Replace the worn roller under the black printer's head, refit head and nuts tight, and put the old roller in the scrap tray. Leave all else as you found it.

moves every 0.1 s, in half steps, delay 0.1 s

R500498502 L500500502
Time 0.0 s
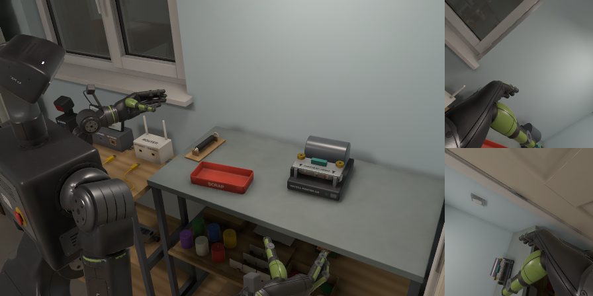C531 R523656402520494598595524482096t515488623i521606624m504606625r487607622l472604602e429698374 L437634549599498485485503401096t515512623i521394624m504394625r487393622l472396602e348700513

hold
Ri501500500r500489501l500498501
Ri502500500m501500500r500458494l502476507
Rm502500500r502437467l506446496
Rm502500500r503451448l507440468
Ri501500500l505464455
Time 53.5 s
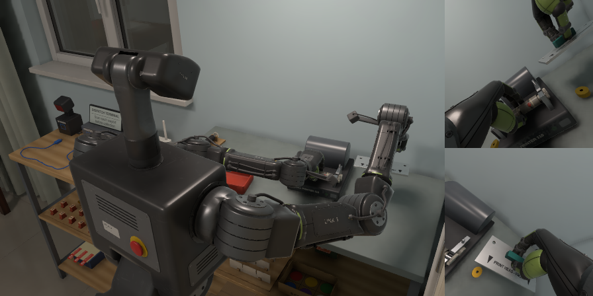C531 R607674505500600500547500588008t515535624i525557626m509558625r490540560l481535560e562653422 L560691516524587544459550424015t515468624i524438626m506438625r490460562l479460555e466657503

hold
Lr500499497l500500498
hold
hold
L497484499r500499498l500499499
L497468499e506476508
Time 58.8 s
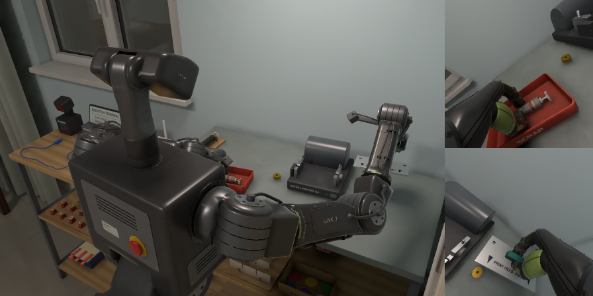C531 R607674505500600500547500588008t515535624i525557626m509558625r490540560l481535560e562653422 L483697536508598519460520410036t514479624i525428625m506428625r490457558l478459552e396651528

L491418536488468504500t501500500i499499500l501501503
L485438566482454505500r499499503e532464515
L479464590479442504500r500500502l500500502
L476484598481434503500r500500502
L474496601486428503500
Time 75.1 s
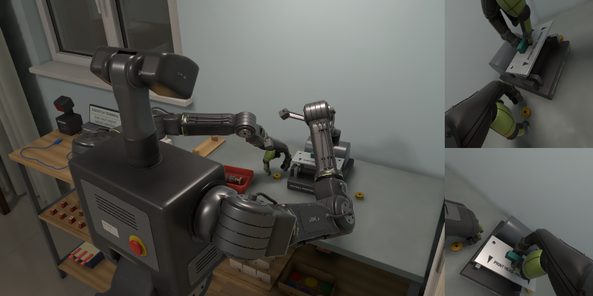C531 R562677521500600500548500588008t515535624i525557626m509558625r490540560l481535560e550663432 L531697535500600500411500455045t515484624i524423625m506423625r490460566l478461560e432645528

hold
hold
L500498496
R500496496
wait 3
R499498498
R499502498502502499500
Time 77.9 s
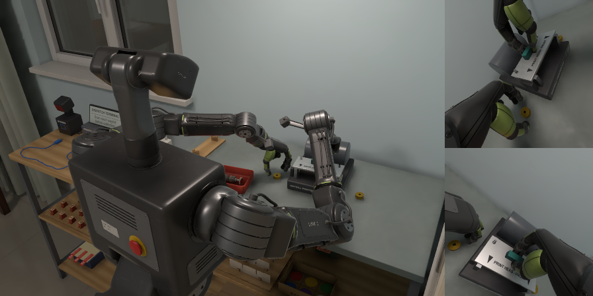C531 R563682520500600502550498587010t515534624i525558626m509559626r490540559l481535560e549667429 L531697534500600500411500455045t515484624i524423625m506423625r490460566l478461560e432645528

R499492498t500496500i500504500m501504500l501500500
R498476496t500491500i501511499m500511499r500500502l500501500
R505462493500496500500t500482500i499519499m499518499r500500503
R531460477500484500500t500487500i499515500m498514500r500500504
R559470458497472499500i499508500m498507500r500501503l500501500
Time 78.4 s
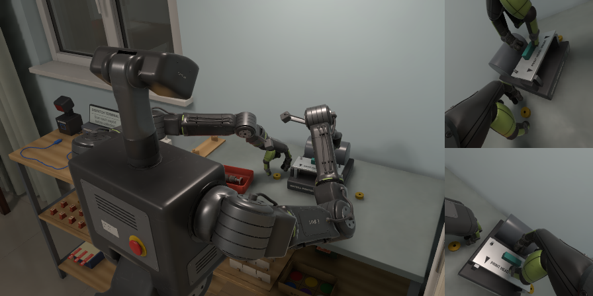C531 R566677519500600502545498589044t515518624i524576625m508576625r490540562l480536560e551664429 L531697534500600500411500455045t515484624i524423625m506423625r490460566l478461560e432645528

R575482448499464498500r500500502l500501500 L501498497
R580494445500462500500m499500500r500500502l500501500
R580500445498462501500l500501500
R575506448498462501500i500499500r500500502l500501500
R556534460500464500500l500501500
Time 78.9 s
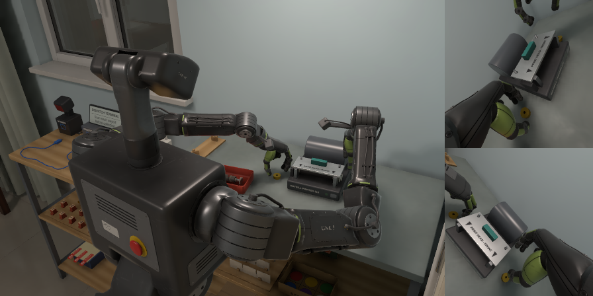C531 R584675506500600501516499599047t515516624i524578625m507577625r490541565l479537560e560661419 L531697534500600500411500455045t515484624i524423625m506423625r490460566l478461560e432645528

R536564475499466498500
R518584486499472498500
R503584496499478498500l500501499
R497564499499486498500
R497538499500492500500
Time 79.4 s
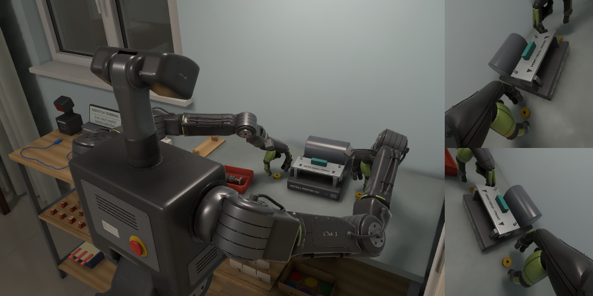C531 R592695501500600500490500599046t515516624i524577625m507577625r490541566l479539560e560664415 L531697534500600500411500455045t515484624i524423625m506423625r490460566l478461560e432645528

R497514499500496500500
hold
R497498499
hold
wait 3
R496514497t500512500i500488500m500488500 L497514499t500488500i500512500m500512500
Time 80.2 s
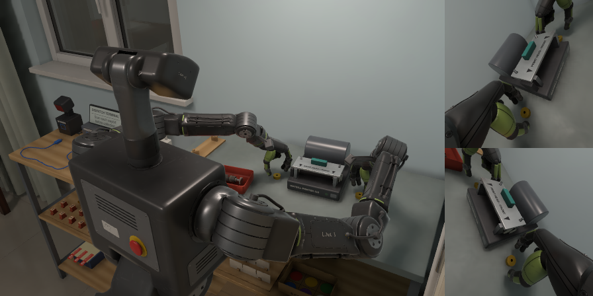C531 R592697501500600500488500599046t515516624i524577625m507577625r490541566l479539559e560664415 L531697534500600500411500455045t515484624i524423625m506423625r490460566l478461560e432645528

R494530496 L498528501e503510496
R494532496t500511500i499487500m500487500 L500530500t500489500i500513500m500512500e507508496
R496518497t500509500i499494500m500494500 L500516500t500491500i500506500m500505500
R497506499t500503500i500495500m500498500 L499508498t500503500i500505500m500505500
R496502497t500505498i500497499m499497498r500500499 Lt501495498i499503498m500503498l501500499
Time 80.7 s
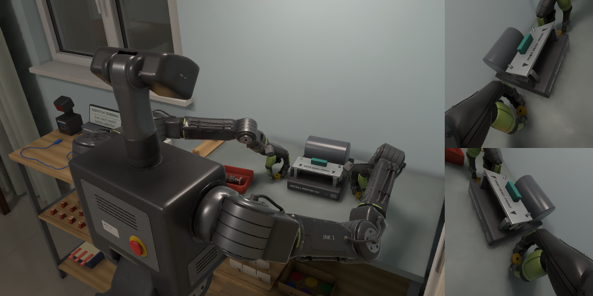C531 R591702501500600500488500599020t515528625i524563626m507564626r490541566l479539559e559667414 L531702534500600500411500455020t515472625i524437626m506436626r490460566l478461560e433646528

Rt501513495i499493497m499493496r500500497l500500498 Lt502486495i498506497m500506497r500500497l501500497
Rt502520493i498490496m499490495l501500497 Lt503478493i498508497m499507496
Ri498491497m500491497r500500497 Lt502480494r500500497l501500497
Rt502517495r500500497l501501497 Li499510497m500508497r500500497l501499497
Rt502515496i499493498m500492498r500500497
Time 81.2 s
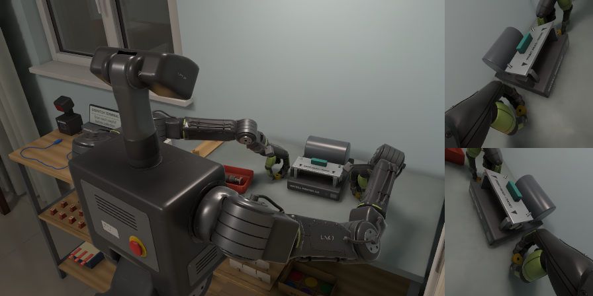C531 R591703501500600500488500599017t515530624i523561625m506563625r490541563l479539556e559667414 L531703534500600500411500455017t515470623i524438625m506438624r490460562l479461556e433647528

Rt502517495i499492498m500491497r500500497l500500498 Li498510497r500500497l500500498
Rt502520494i499491497m500490496r500500497l500500498 Ll500500498
Rl500500498 Lr500499497l500500498
Rt502519494r500501497l500501498
Ll500499498
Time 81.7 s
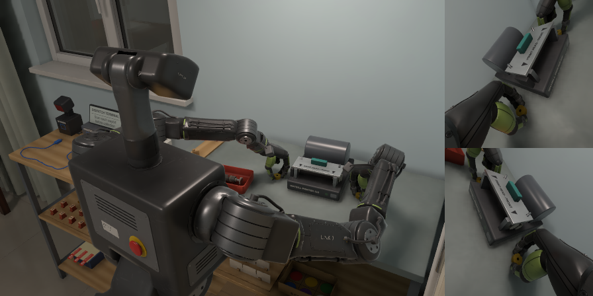C531 R591703501500600500488500599017t515530624i524561625m507563625r490541558l479540552e559667414 L531703534500600500411500455017t515470624i524438625m506438624r490459558l479460553e433647528

R497498499 L497496499r499499498
R499486498r499501499l500501499 L497484499
R499466498 L499466498
R498436501t501513496i499495498m499493497r499501499 L499436498
R497414499r500501499 L499414498
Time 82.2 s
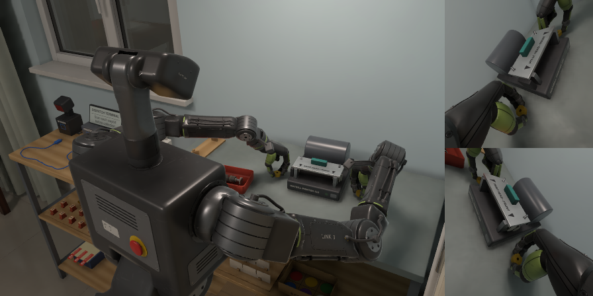C531 R591697501500600500488500599017t515529624i524561625m506563625r490542556l478542551e560665415 L532696534500600500411500455017t515470624i524438625m507438625r490458556l478459551e433644529

R495402503 L504402498
R487406509 L513406495
R466428531 L541430492e549462490
R450452551 L568456488e574470478
R444478558 L578480485e583482469
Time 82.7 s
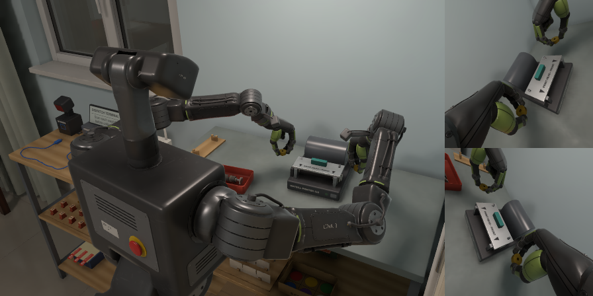C531 R585676507500600500488500599018t515529624i524561625m506563625r490543556l478542551e561656422 L540677533500600499411500455017t515470624i524438625m507438625r490458556l478459551e442634527

R451494550 L568494488
R465506532 L545504491
R480508515 L520508494
R490506503 L505506497
hold
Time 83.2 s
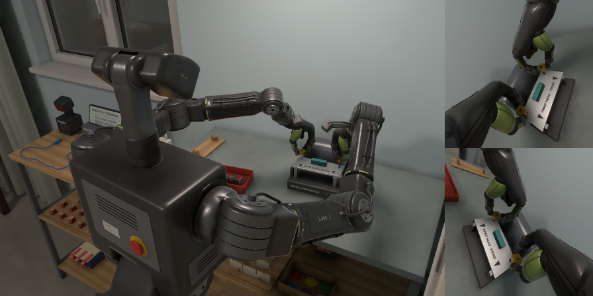C531 R578678515500600500488500599018t515529624i524561625m506563625r490543556l478542551e558656427 L551678531500600500411500455017t515470624i524438625m507438625r490458556l478459551e452633522

R497498499 L497498499
hold
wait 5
L496498500
hold
hold
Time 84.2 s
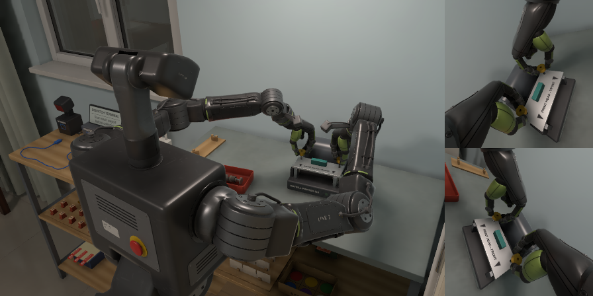C531 R578678515500600500488500599018t515529624i524561625m506563625r490543556l478542551e557656427 L551678531500600500411500455017t515470624i524438625m507438625r490458556l478459551e452634522

hold
R497500499 L497500499t500481494r500499500l500499500
R497504499 L496504502
R497506499 L496506502
R497506499 L496508500
R497506499 L497508499
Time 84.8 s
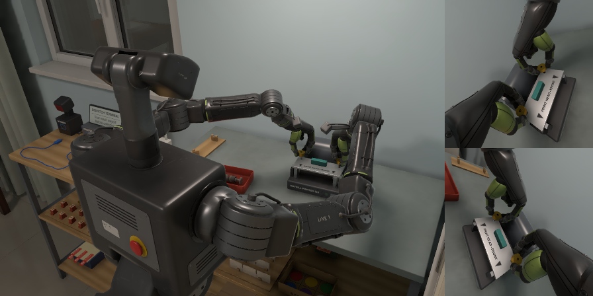C531 R578679515500600500488500599018t515529624i524561625m506563625r490543556l478542551e557657427 L551679531500600500411500455017t514470624i524438625m507438625r490457556l478458551e452635522

R497508499 L497508499
hold
L497500499
R499498498 Lt503482494m499508497
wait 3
Rt501507499i499497500m500496499 Lt501491498i499505499m500504499
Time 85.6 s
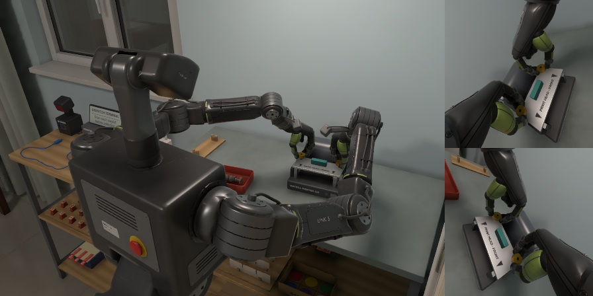C531 R577681516500600500488500599019t515529624i524562625m506563625r490543556l478542551e557658427 L551681531500600500411500455018t514471624i524438625m506437625r490457556l478458551e452635522

Rt499500500i500499500m500499500 Lt500501500i500501500m501500500
Rt500498500i500502500m500502500 Lt500502500i500498500m500498500
Rt500496500i500504500m500504500 Lt500504500i500496500m500496500
Rt500490500i500512500m500511500r500499502l500499501 Lt500510500i500488500m499489500r500501502l500501501
Ri500512500m500510500r500497503l501497503 Li500488500m500489500r500501504l500500503
Rt500494500i500508500r500498506l500498505 Li500493499m500493500l500501503
Rr500499504 Lr500501506l501502506
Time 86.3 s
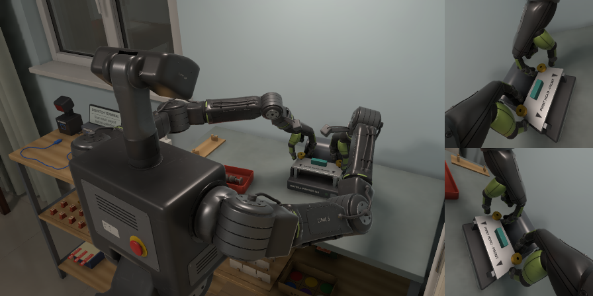C531 R578681515500600500488500599041t515519624i524575625m506575625r490540559l478539554e557658427 L551681531500600500411500455041t514481624i524425625m506425625r490459560l478459554e452635522

Rl500500502 Lr500501505
Rr500500502l501501503 Li500500501r500501505l500500503
L482498509r500500502l500500502
Rr500500502l500500502 L456500525r500500501
Rr500500502l500500501 L458500515
